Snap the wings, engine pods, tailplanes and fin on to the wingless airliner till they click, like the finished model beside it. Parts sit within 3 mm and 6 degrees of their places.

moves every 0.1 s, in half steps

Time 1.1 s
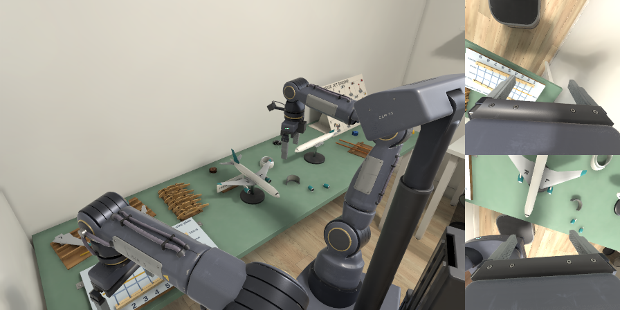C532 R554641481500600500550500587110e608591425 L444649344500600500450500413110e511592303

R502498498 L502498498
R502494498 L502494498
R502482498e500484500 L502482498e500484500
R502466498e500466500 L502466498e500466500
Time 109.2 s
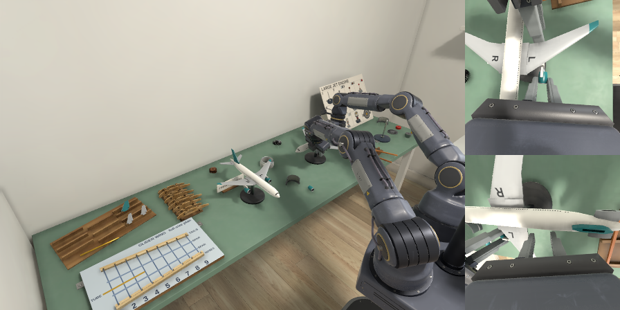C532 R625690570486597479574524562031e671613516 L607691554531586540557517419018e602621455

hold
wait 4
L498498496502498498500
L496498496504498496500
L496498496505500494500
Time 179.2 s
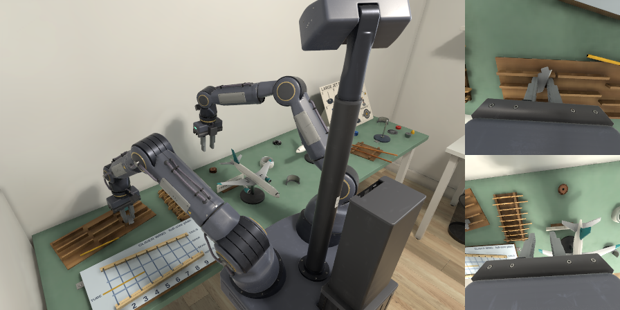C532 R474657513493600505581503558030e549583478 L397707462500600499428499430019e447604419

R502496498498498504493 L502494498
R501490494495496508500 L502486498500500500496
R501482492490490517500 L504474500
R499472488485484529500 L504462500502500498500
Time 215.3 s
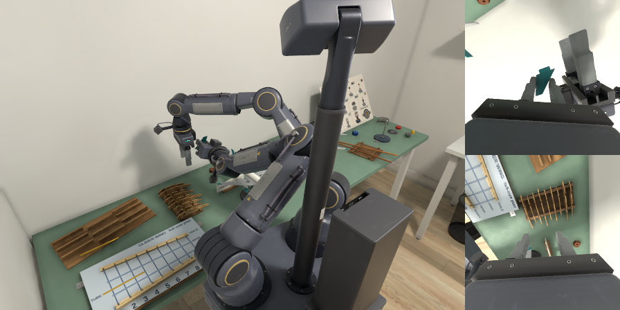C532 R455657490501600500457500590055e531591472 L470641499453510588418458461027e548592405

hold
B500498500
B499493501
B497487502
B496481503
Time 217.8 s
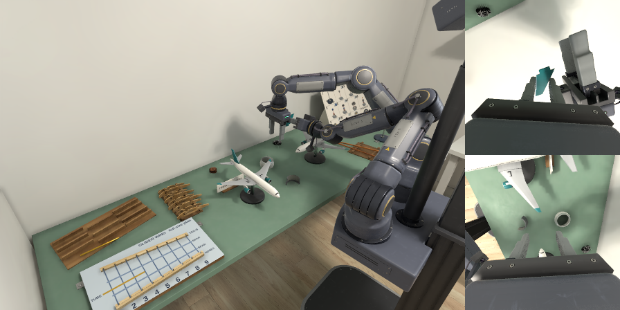C532 R552657538501600501446500584055e630591530 L566641549443510581424458451027e655592465

B487427510
B487429510
B487431510
B488435510
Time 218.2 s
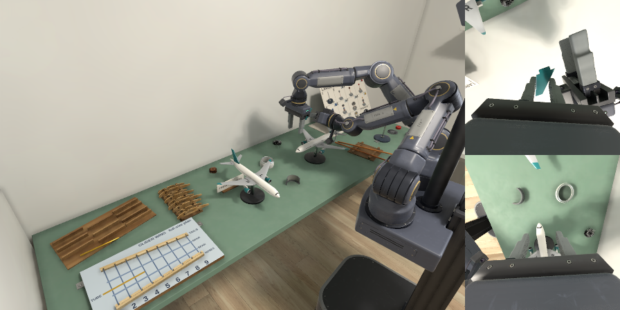C532 R576656552500600500443500582055e653591546 L590641564440510579425458449027e680592482

B488436510
B489440509
B490445508
B491448507
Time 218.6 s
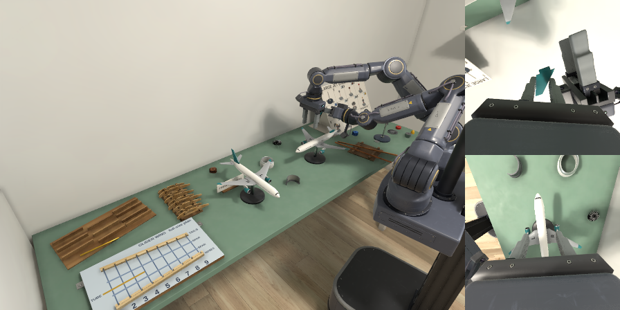C532 R595657564500600501441500581055e672591561 L608641576438510578426458447027e701592497

B492453507
B492457506
B493462506
B494467505
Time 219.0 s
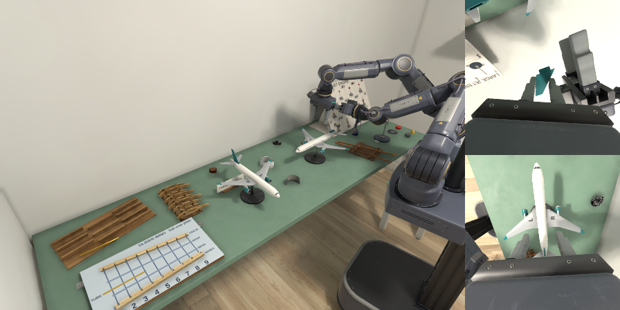C532 R609657574500600500439500580055e686591571 L622641586436510577428458446027e716592508

B495471504
B495477503
B496482503
B498489502
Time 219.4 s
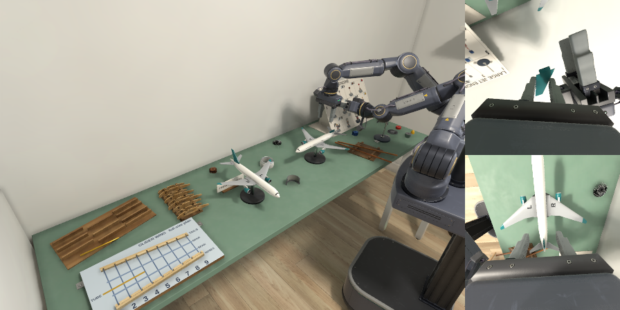C532 R616657579500600500439500579055e694591577 L629641591436510576428458445027e725592515

B499494501
hold
hold
hold
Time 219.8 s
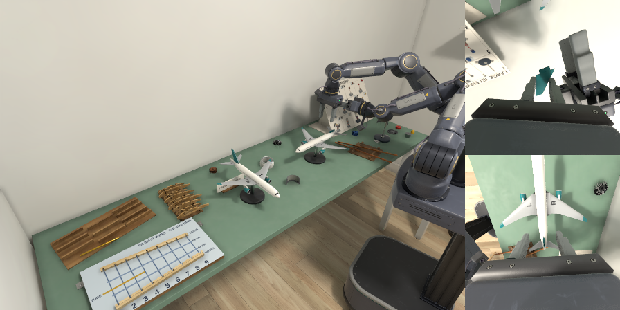C532 R617657579500600501438500579055e695591578 L630641591436510576428458445027e726592516

hold
R502510500 L502512498
R506524501 L504530500
R508544503 L508554503500502500500
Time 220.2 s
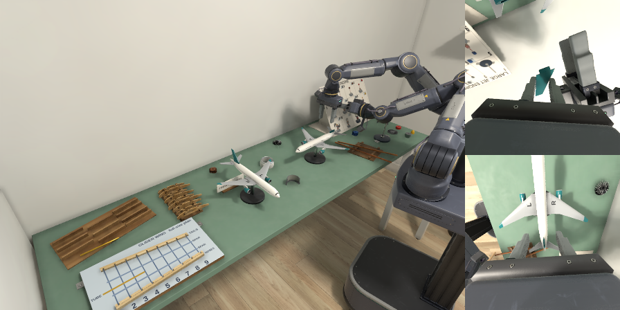C532 R617659579500600501438500579055e695591579 L630644592435510576428458445027e726594518

R510560505500502500500 L512574505
R511568507 L512584503500502502500
R512566505 L510582503
R510550503 L508562503
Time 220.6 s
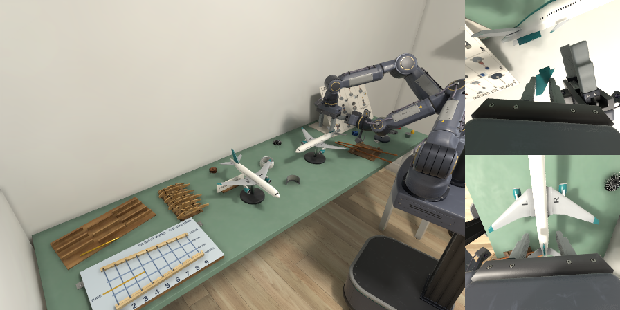C532 R619673581501600501439500579055e695594582 L632660593436510577428457445027e728607527

R506534501 L506542501500502500500
R502514500 L504518498
L502504498
hold
hold
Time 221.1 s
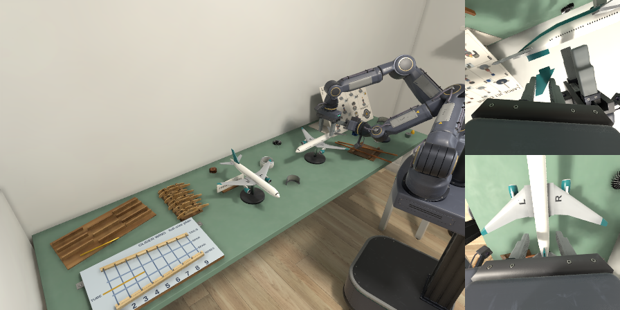C532 R620677582501600501439500579055e694595583 L633666593437510577427457446027e728612529

hold
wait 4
Le490492503
Le478478504
R502502498 L500500498500500500490e467472505
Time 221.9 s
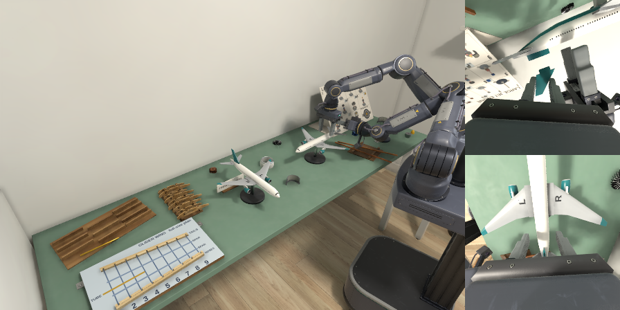C532 R620677582500600501439500579055e694595583 L633666593437510577427457446027e727609529

R502510498 L500504500500498500500e481486504
R502520500 L502508502502496500500e498504504
R502532500 L504512502502496502500
R502542500500502502500 L504514500500496502500
